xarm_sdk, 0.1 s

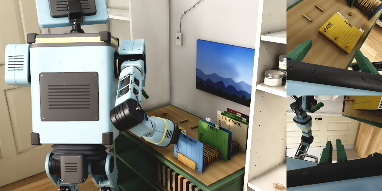R 71 -286 148, 77 61 -18, 3 -32 -95, 12. L 356 -246 177, -30 -65 -70, -91 41 1, 110. Base. Camera -1315 -407 817, 94 8 -34, 8 -100 -4
right.set_servo_cartesian([71.0, -286.1, 147.9, -100.5, -15.3, -48.7])
right.set_gripper_position(95)
left.set_servo_cartesian([355.5, -246.1, 176.6, 179.4, -45.6, -113.7])
left.set_gripper_position(850)
base.move(0.0, 0.0, 0.0)

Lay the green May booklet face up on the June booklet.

right.set_servo_cartesian([48.7, -318.2, 194.3, -103.4, -25.2, -41.7])
left.set_servo_cartesian([355.7, -245.8, 176.7, 179.4, -45.6, -113.7])
